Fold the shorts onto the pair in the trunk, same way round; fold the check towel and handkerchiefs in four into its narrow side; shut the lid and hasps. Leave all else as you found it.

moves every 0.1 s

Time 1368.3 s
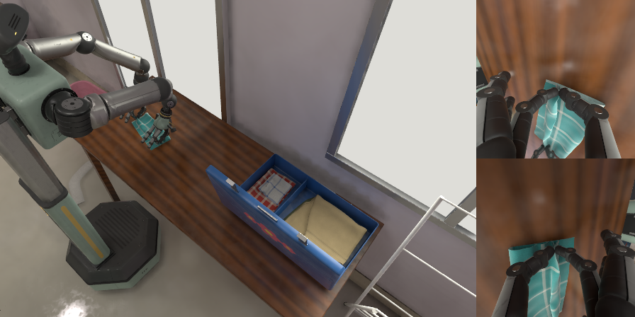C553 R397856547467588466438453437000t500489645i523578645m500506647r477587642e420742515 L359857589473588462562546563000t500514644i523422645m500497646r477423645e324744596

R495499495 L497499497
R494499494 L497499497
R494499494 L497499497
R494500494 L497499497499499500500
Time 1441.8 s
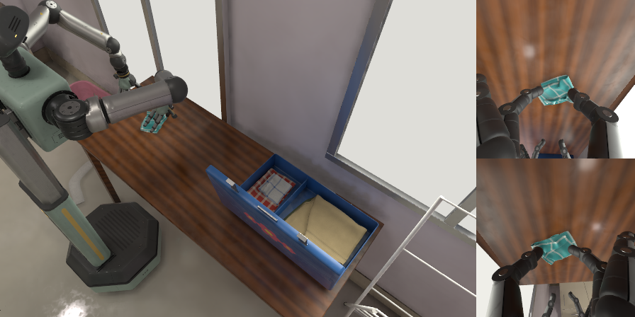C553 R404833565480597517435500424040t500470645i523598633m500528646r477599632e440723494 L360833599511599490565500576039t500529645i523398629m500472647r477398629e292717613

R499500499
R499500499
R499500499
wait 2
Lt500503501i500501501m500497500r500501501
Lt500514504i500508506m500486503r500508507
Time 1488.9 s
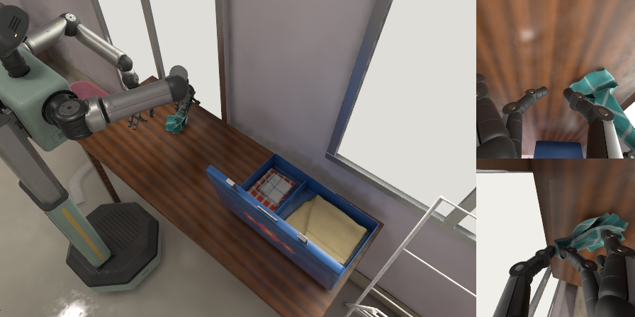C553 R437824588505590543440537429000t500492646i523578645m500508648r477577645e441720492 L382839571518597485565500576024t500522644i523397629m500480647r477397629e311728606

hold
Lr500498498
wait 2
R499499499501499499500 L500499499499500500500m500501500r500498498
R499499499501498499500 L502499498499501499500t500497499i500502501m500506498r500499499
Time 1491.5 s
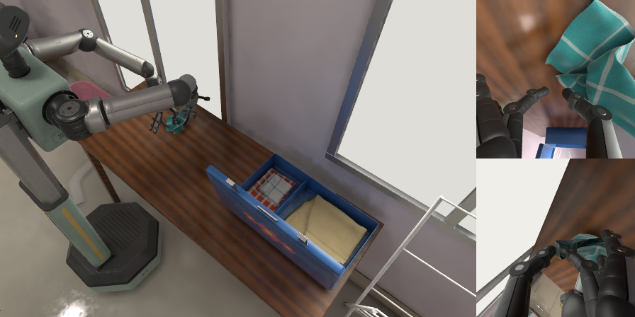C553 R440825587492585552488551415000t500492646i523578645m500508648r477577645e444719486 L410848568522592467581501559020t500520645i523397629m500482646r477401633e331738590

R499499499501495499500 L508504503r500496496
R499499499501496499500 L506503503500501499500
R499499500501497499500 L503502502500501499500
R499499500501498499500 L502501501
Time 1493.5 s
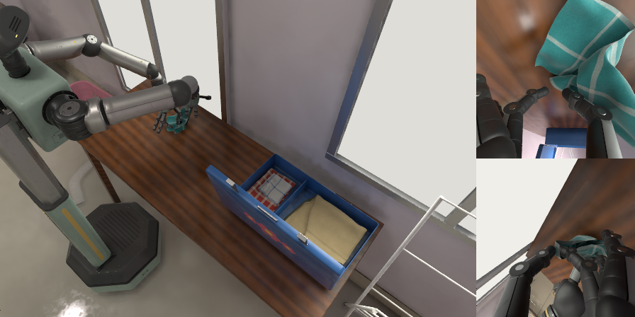C553 R441824587490584554497554416000t500492646i523578645m500508648r477577645e444719486 L414851569522591466583501556020t500520645i523397629m500482646r477402633e335741586

L500499498t500497499i500502502m500506498r500497497
L500498496t500499500i500501500m500501500r500496496
L501498495t500498499m500503499
L502498494501499500500t500494498i500502502m500509497r500497498
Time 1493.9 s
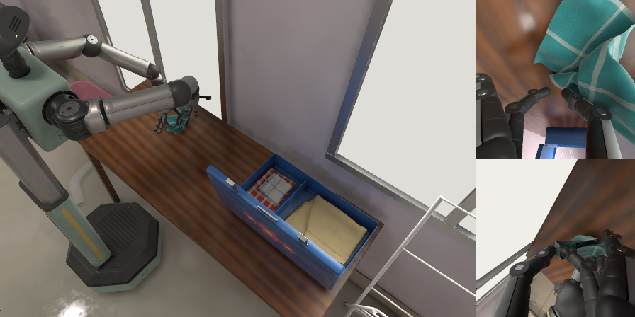C553 R441824587490584554497554416000t500492646i523578645m500508648r477577645e444719486 L415850568522591466583501556016t500518644i523400631m500484646r477402634e335741585

L503498493501499501500t500501500i500498498m500499500r500495496
L504498492501500501500t500497500i500498498m500505499r500497497
L504498492502500501500t500502501i500496496m500495502r500497497
L503499492t500501501m500496502r500498498
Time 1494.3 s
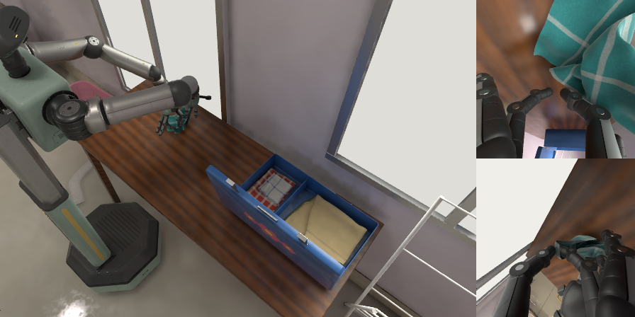C553 R441824587490584554497554416000t500492646i523578645m500508648r477577645e444719486 L418850564521592468582501557012t500517644i523401633m500487645r477401632e338740582

L503499493502499501500t500502501i500496496r500497498
L502499495
L502498495501500501500r500497497
L500499497501500501500
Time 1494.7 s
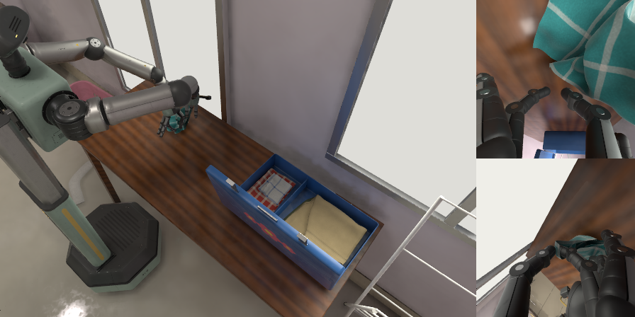C553 R441824587490584554497554416000t500492646i523578645m500508648r477577645e444719486 L419850562519593470582502557016t500518645i523402633m500484647r477398630e340740579

L499499498502499500500
L499501499501499500500i500496496
L498504499
L498507500
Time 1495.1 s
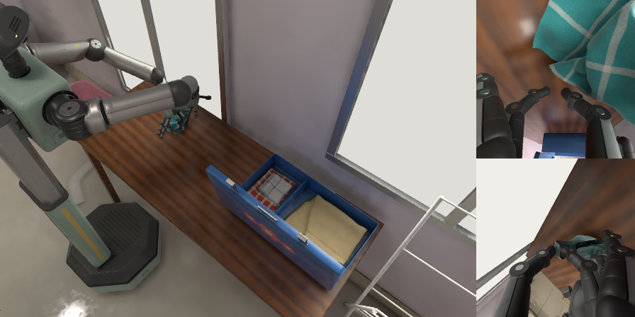C553 R441824587490584554497554416000t500492646i523578645m500508648r477577645e444719486 L419852562519594471581501558017t500518645i523402633m500484647r477397629e341741578

L498508500
L498509499i500494494
L498509500
L498507500i500496496
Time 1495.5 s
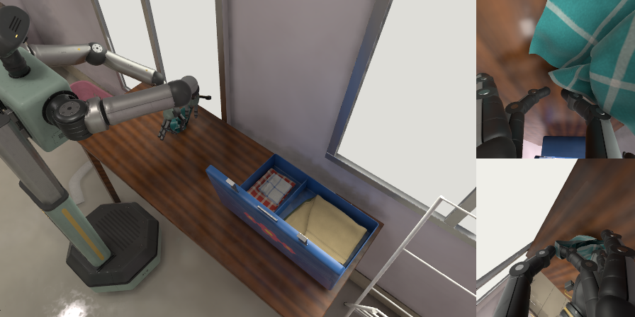C553 R441824587490584554497554416000t500492646i523578645m500508648r477577645e444719486 L419856562519594471581501558017t500518645i523401633m500484647r477397629e342744576

L498505501i500496496
L497503502
L497501504i500496496
L496500505
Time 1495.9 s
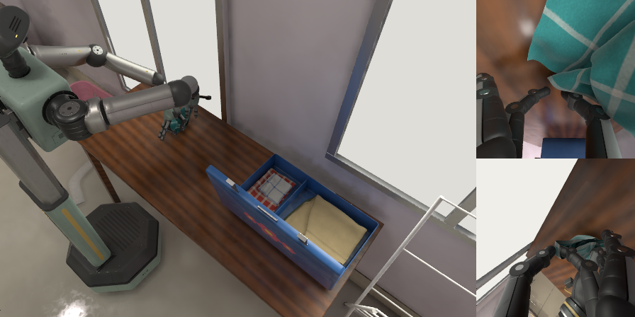C553 R441824587490584554497554416000t500492646i523578645m500508648r477577645e444719486 L419858564519594471581501558017t500518645i523402633m500484647r477397629e342746575

L495500506
L495499506
L496499505i500496496
L497499504
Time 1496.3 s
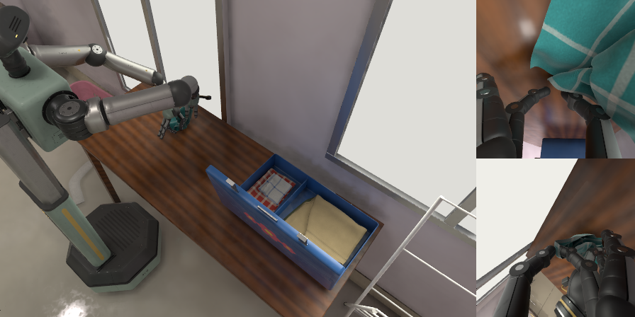C553 R441824587490584554497554416000t500492646i523578645m500508648r477577645e444719486 L418858566519594471581501558017t500518645i523402633m500484647r477397629e341746576

L497499503
L497499502
Li500494494
hold
hold
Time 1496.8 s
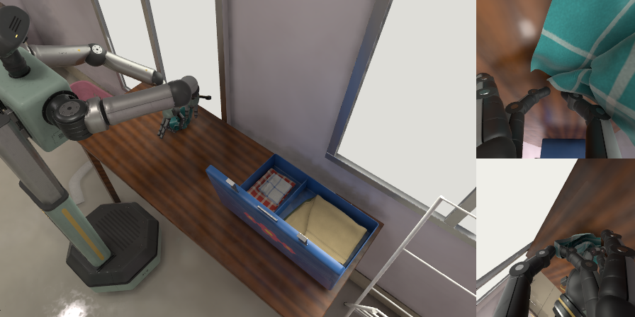C553 R441824587490584554497554416000t500492646i523578645m500508648r477577645e444719486 L418858567519594471581501558017t500518645i523401633m500484647r477397629e341746576

L498498500501502500500i500496496
L498498500502503500500
L498498501502505500500
L498498501503507500500
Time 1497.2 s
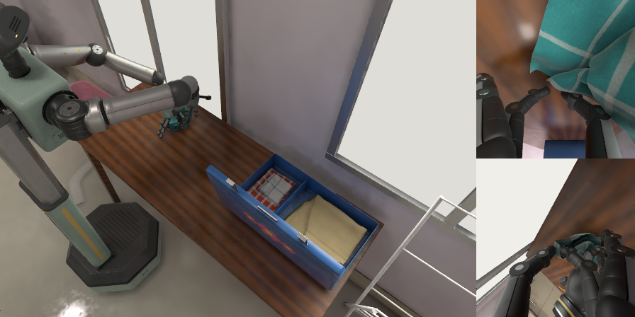C553 R441824587490584554497554416000t500492646i523578645m500508648r477577645e444719486 L417858567518594472584500554017t500518645i523401633m500484647r477397629e342745575

L498498501504509500500
L498498502504510501500i500496496
L498498502505510501500e508504484
L497498502505510500500
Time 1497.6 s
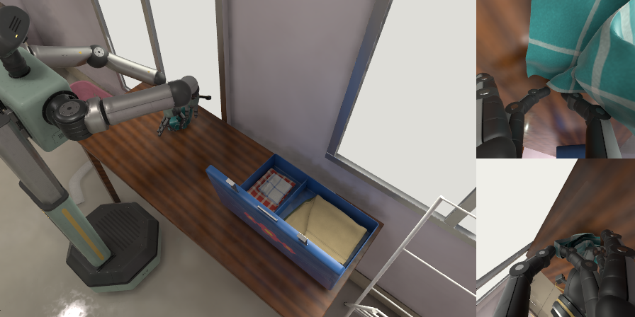C553 R441824587490584554497554416000t500492646i523578645m500508648r477577645e444719486 L418857569514596475590498543017t500518645i523402633m500484647r477397629e344745571

L496499501504510500500
L497498502504510500500i500496496
L498498501504509500500
L498498501504508500500
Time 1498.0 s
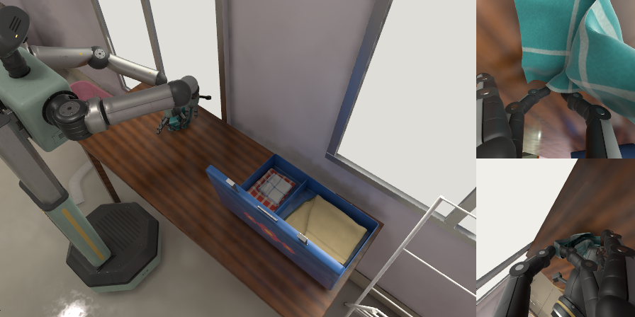C553 R441824587490584554497554416000t500492646i523578645m500508648r477577645e444719486 L417857569510597480596496527017t500518645i523402633m500484647r477397629e346744568

L497498501503505501500
L497498500502503500500i500496496
L497498500501502500500i500494494
hold
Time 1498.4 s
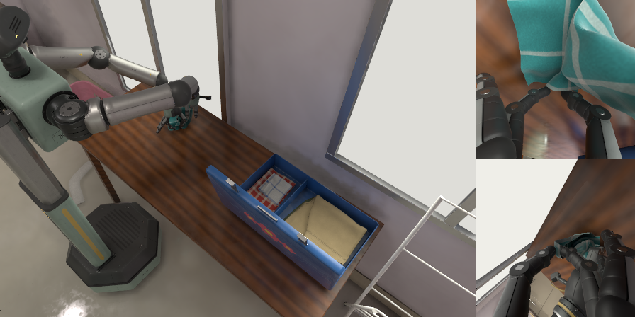C553 R441824587490584554497554416000t500492646i523578645m500508648r477577645e444719486 L417857570508598483598496521017t500518645i523402633m500484647r477397629e347743567

L498499499
Li500496496
hold
hold
hold
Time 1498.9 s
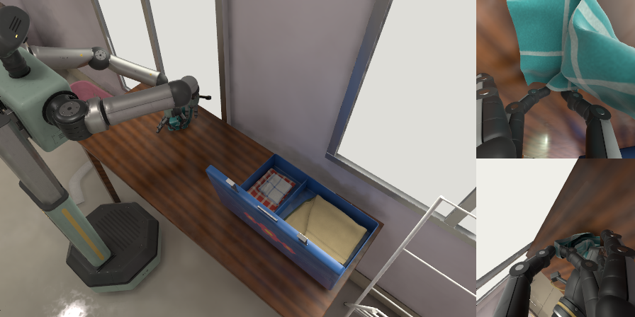C553 R441824587490584554497554416000t500492646i523578645m500508648r477577645e444719486 L417857570508598483598496521017t500518645i523401633m500484647r477397629e348743567

hold
Li500496496
L498500499
L498501499
hold
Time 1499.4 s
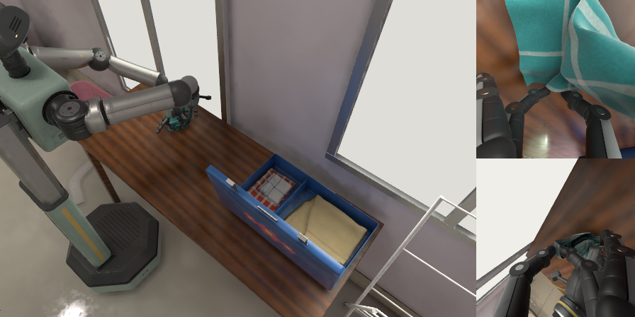C553 R441824587490584554497554416000t500492646i523578645m500508648r477577645e444719486 L417858570508598483598496521017t500518645i523402633m500484647r477397629e348744566

L497500499i500496496
L497501499
L497501499
L498501499
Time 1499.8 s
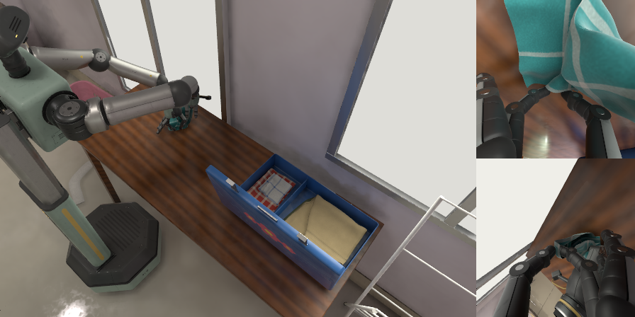C553 R441824587490584554497554416000t500492646i523578645m500508648r477577645e444719486 L417859570508598483598496521017t500518645i523402633m500484647r477397629e348745566

Li500496496
hold
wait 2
Li500496496
L498499500500501500500
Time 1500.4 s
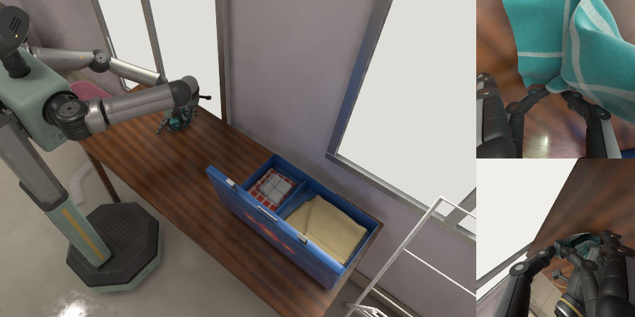C553 R441824587490584554497554416000t500492646i523578645m500508648r477577645e444719486 L417859570508598483598496521017t500518645i523402633m500484647r477397629e348745565

L499499501500503500500
L500498501500503499500
hold
Li500496496
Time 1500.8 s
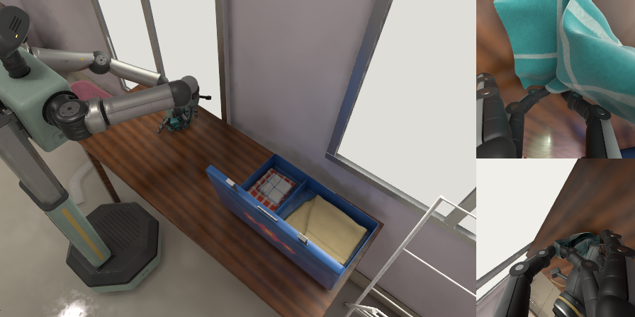C553 R441824587490584554497554416000t500492646i523578645m500508648r477577645e444719486 L418859570508598482598495518017t500518645i523403634m500484647r477397629e348746563

hold
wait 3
L496498499i500496497
hold
hold
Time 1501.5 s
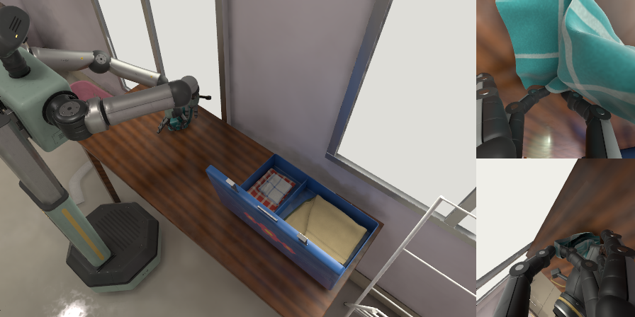C553 R441824587490584554497554416000t500492646i523578645m500508648r477577645e444719486 L418859570508598482598495518017t500518645i523402633m500484647r477397629e348746564

Li500496496
hold
Li500496497
hold
hold
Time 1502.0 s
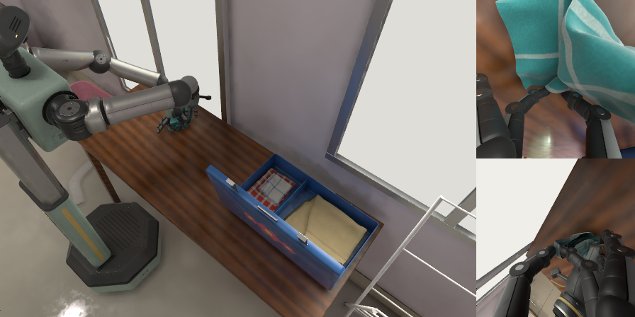C553 R441824587490584554497554416000t500492646i523578645m500508648r477577645e444719486 L418859570508598482598495518017t500518645i523399630m500484647r477397629e348746564

Li500499499
L497500499
L497501499
L497501499
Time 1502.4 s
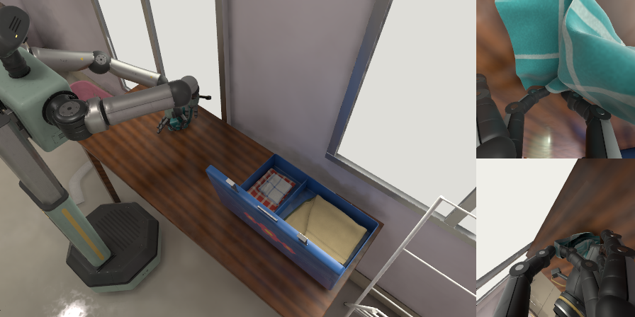C553 R441824587490584554497554416000t500492646i523578645m500508648r477577645e444719486 L418859570508598482598495518017t500518645i523398629m500484647r477397629e348746564

L497501499
L498502499
L498501499
hold
hold
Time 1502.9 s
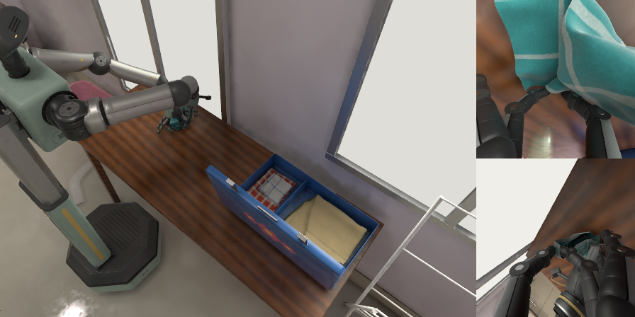C553 R441824587490584554497554416000t500492646i523578645m500508648r477577645e444719486 L418859570508598482598496518017t500518645i523398629m500484646r477397629e348747563

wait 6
L497501498m500499501
L496501497500498500500
L494501495499496500500
L492501492499493500500
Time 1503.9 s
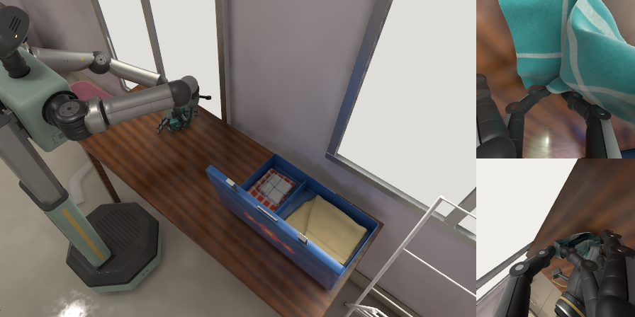C553 R441824587489584554497554416000t500492646i523578645m500508648r477577645e444719486 L417859569508598482598496521015t500518645i523398629m500485646r477397629e348746564

L491500492500490500500m500497502
L491500494499487500500
L492501496499485500500m500495502
L493501498499484501500m500494502
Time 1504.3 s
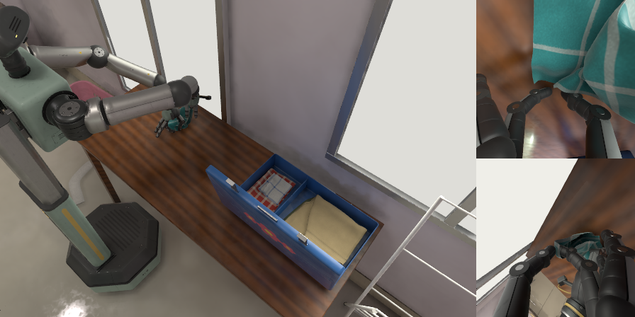C553 R441824587490584554497554416000t500492646i523578645m500508648r477577645e444719486 L415860568511598483593496536013t500518645i523398629m500487646r477397629e344744572

L494501498499484501500m500493503
L494502498499486501500m500492503
L494502499499488501500
L495502499500490501500m500491503
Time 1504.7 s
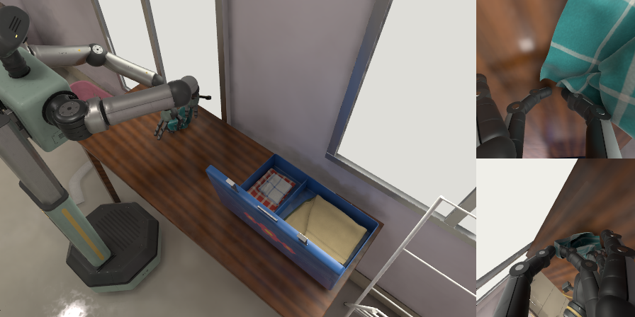C553 R441824587490584554497554416000t500492646i523578645m500508648r477577645e444719486 L414860567513598485583497555014t500518645i523398629m500487646r477397629e342745575

L495502500500493501500m500491503
Lm500490503
Lm500490503
Lm500490503
Lm500489503
hold
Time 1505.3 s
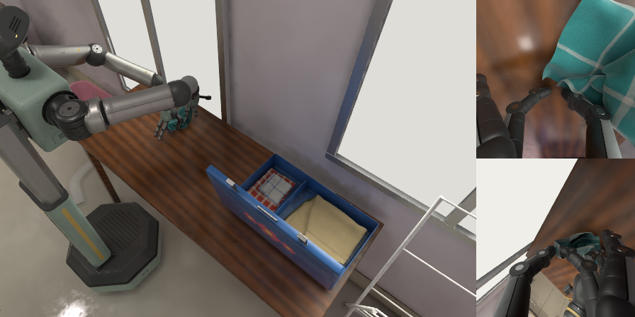C553 R441824587490584554497554416000t500492646i523578645m500508648r477577645e444719486 L414860568513598486578498562016t500518645i523398629m500485646r477397629e341745576

Lm500489503
Lm500489503
Lm500489503
Lm500489503
Lm500489503
L497500499501502500500
L498497499501505500500m500489503
L499495499502508499500
